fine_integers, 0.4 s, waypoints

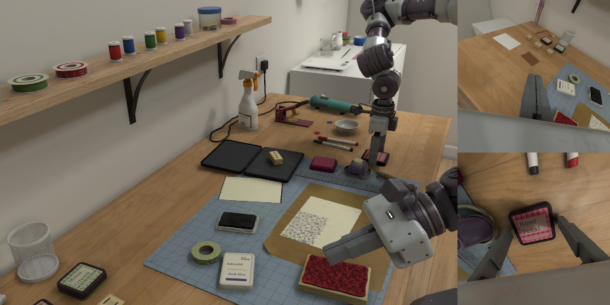R 246 -358 768, 0 0 -100, -71 -70 0, 89. L 732 222 956, 88 -20 -44, -22 -98 0, 0. Camera 973 649 1370, -22 -87 -45, -97 26 -3
24606,-35837,76842,28992,-12100,-11,8894,73195,22183,95565,25549,-2846,15934,0

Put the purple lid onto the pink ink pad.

24561,-35836,76132,28954,-12109,108,8660,73175,22211,95575,25539,-2835,15935,0
